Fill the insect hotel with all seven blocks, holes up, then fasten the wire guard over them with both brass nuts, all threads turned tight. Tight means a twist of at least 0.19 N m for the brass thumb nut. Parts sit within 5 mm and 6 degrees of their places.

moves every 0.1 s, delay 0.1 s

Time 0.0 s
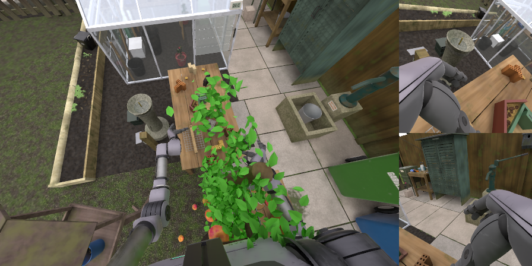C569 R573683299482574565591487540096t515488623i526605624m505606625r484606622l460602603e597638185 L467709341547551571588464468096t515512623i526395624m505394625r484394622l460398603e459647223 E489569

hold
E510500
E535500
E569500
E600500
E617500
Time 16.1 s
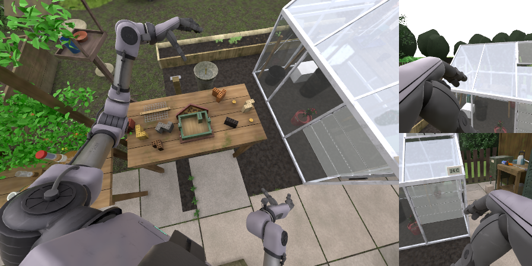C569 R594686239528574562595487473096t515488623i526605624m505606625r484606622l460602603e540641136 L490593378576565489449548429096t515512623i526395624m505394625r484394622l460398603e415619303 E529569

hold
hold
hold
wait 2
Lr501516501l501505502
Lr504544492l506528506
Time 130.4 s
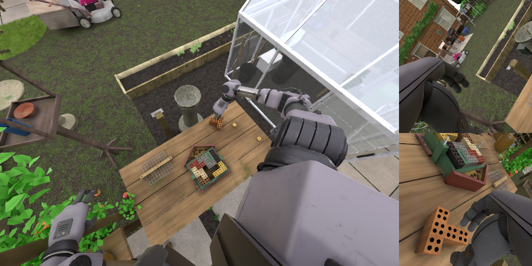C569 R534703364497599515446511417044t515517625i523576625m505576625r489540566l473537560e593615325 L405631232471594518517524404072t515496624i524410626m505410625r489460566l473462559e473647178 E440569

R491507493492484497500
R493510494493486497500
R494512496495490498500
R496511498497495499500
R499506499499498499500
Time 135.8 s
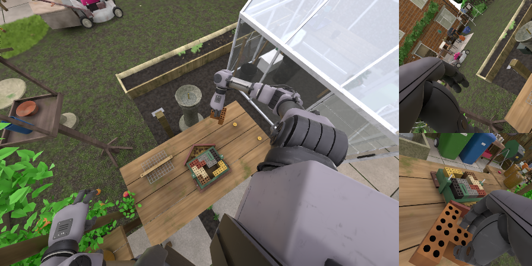C568 R527692358500600500473500404025t515527624i522567625m505568625r488543555l472540551e583619327 L405635228471594518519524405072t515496624i524410626m505410625r489460566l473462559e474651171 E440569

B474550526
B472554528
B471555529
B473551527
B478542523
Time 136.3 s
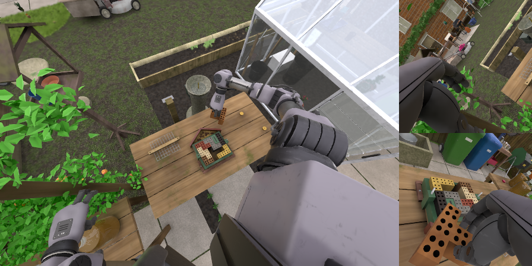C569 R531692356500600500473500404025t515527624i522567625m505568625r488543555l472540551e588619327 L408635226471594518519524405072t515496624i524410626m505410625r489460566l473462559e477651173 E440569

B483533518
B489521511
hold
R501498503
hold
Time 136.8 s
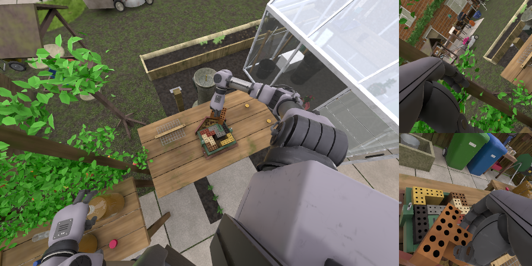C569 R529691359500600500472500404025t515527624i522567625m505568625r488543555l472540551e586618331 L405634231471594518518524405072t515496624i524410626m505410625r489460566l473462559e474650177 E440569

hold
hold
hold
R500500500500501500500
R498500498500505500500
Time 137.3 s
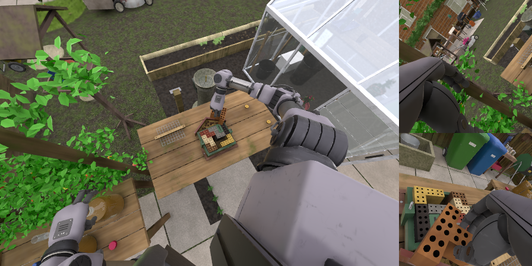C569 R529691359500600500472500404025t515527624i522567625m505568625r488543555l472540551e586618330 L405634231471594518518524405072t515496624i524410626m505410625r489460566l473462559e474650176 E440569

R497499496500510500500
R496499495500515500500
R495500493500518500500
R494500492500519501500
R494500492499519501500
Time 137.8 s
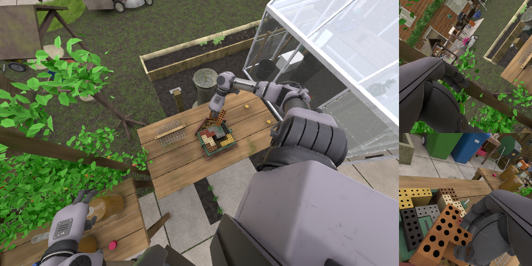C569 R527691357500600500451500413025t515527624i522567625m505568625r488543555l472540551e591613331 L405634231471594518518524405072t515496624i524410626m505410625r489460566l473462559e474650176 E440569

R494499493499519501500
R494499493500520500500t505528490
R494500493500520500500
R494500492500519501500
R493500492500519501500
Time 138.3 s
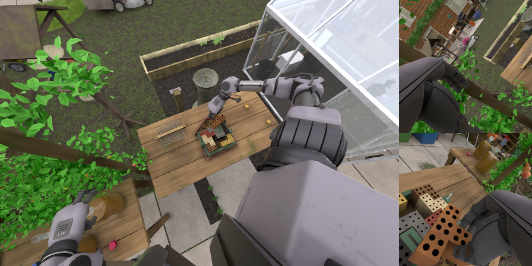C569 R524691353500600500423499436025t516527624i522567625m505567625r488543555l472540551e598603333 L405634231471594518518524405072t515496624i524410626m505410625r489460566l473462559e474650176 E440569

R494499493500519501500
R494500493499520500500
R494500493500519500500
R494500492500519501500
R494500492500520501500
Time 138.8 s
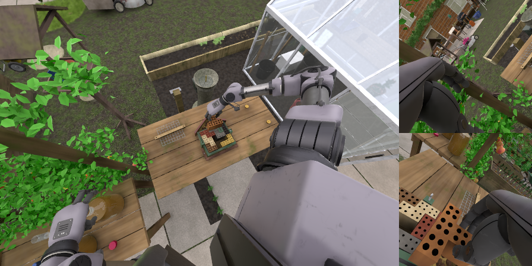C569 R520691349499600500405499470025t516527624i522567625m505567625r488543555l472540551e603594333 L405634230471594518518524405072t515496624i524410626m505410625r489460566l473462559e474650176 E440569

R495500492499520500500
R497500491499519500500
R502500490500519500500
R505500489500519501500
R508500487500520501500t502528490
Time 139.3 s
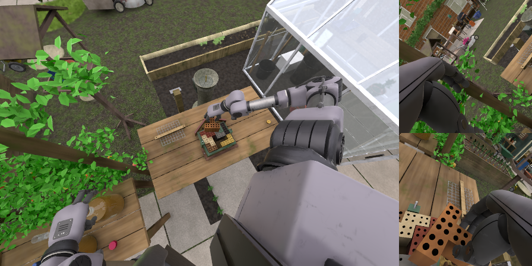C569 R520691344499600499400499505025t516527624i522567625m505567625r488543555l472540551e611600324 L405634231471594518518524405072t515496624i524410626m505410625r489460566l473462559e474650176 E440569

R509499487500520500500
R510499487500520500500
R510500487500520501500
R510500486500520501500
R511500487499519500500
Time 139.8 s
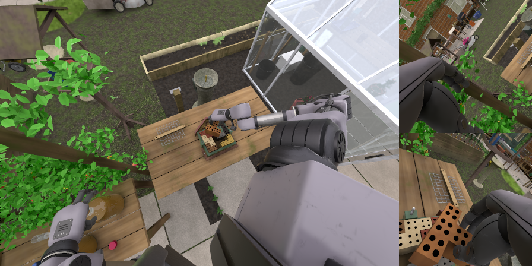C569 R525691336498600499409498541025t515527624i522567625m505567625r488543555l472540551e619606308 L405634230471594518518524405072t515496624i524410626m505410625r489460566l473462559e474650176 E440569

R510500487499519500500
R510500487500520500500
R510500486500520500500
R510500487499519500500
R511500487499519500500
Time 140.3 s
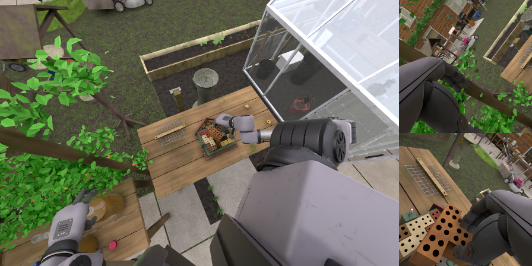C569 R531691329497600499429499570025t515527624i522567625m505567625r488543555l472540551e623614289 L405634231471594518518524405072t515496624i524410626m505410625r489460566l473462559e474650177 E440569

R510500486499519500500
R510500487499519500500
R510501488500519500500
R508507490500515500500
R506514491499511500500
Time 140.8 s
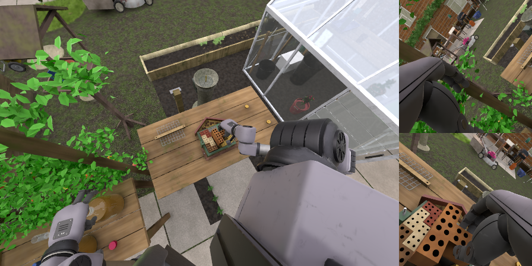C569 R536691323497600499453499588025t515527624i522567625m505567625r488543555l472540551e621621270 L405634231471594518518524405072t515496624i524410626m505410625r489460566l473462559e474650177 E440569

R503518496500506500500
R501518499500503499500
R500512500
R500504500500500500500
hold
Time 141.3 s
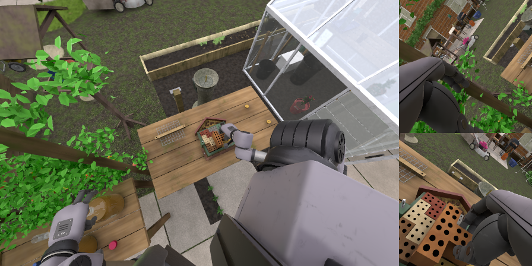C569 R537699321497600499461500592025t515527624i522567625m505567625r488543555l472540551e615627260 L405634231471594518518524405072t515496624i524410626m505410625r489460566l473462559e474650177 E440569

hold
R500500500
hold
R500501500
R500503501500499500500
R501505501499498500500
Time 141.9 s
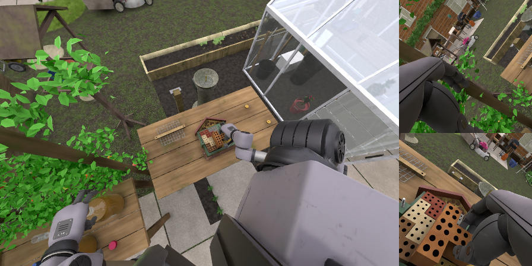C569 R537700322497600499460500592025t515527624i522567625m505567625r488543555l472540551e615627260 L405634230471594518518524405072t515496624i524410626m505410625r489460566l473462559e474650177 E440569

R501506501
R500507500
R499507500
R500504500
hold
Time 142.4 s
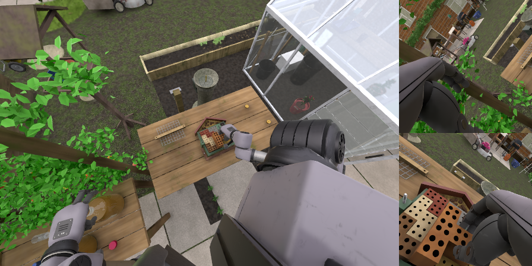C569 R537703322497600498459501591025t515527624i522567625m505567625r488543555l472540551e615627260 L405634230471594518518524405072t515496624i524410626m505410625r489460566l473462559e474650177 E440569

R500500500
hold
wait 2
R500501500
R500502500
R500503500
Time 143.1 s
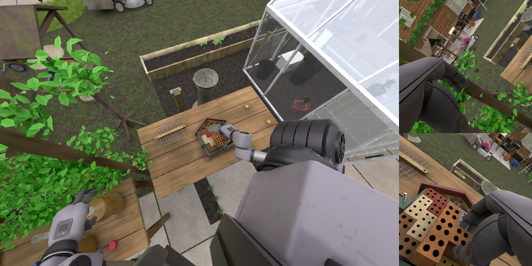C569 R537704322497600498459501591025t515527624i522567625m505567625r488543555l472540551e614628260 L405634231471594518518524405072t515496624i524410626m505410625r489460566l473462559e474650177 E440569

R500503500
R500503500
R500503500
R500503500
R500503500
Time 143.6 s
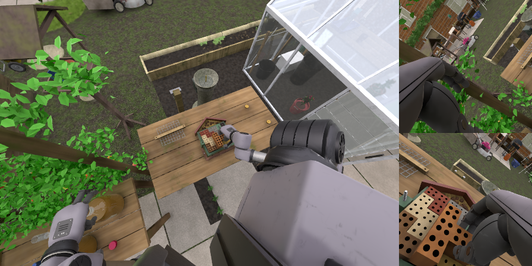C569 R537705322497600498459501591025t515527624i522567625m505567625r488543555l472540551e613628260 L405634231471594518518524405072t515496624i524410626m505410625r489460566l473462559e474650177 E440569

R500503500
R500503500
R500503500
R500504500
R500506500
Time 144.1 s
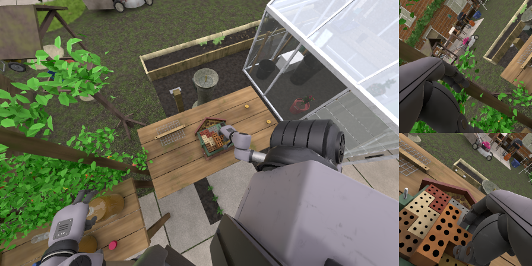C569 R537707322497600498459501591025t515527624i522567625m505567625r488543555l472540551e613629259 L405634231471594518518524405072t515496624i524410626m505410625r489460566l473462559e474650177 E440569

R500509500
R500513500
R500518499
R500515500
R500510500
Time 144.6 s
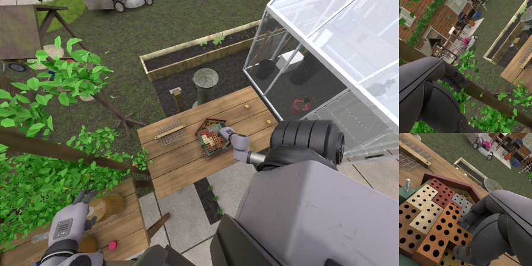C569 R537714322497600498459501591025t515527624i522567625m505568625r488543555l472540551e610632258 L405634231471594518518524405072t515496624i524410626m505410625r489460566l473462559e474650177 E440569

R500505500
hold
hold
hold
Rt502514496i499492498m500493497
Rt501500500i500499500m500499500
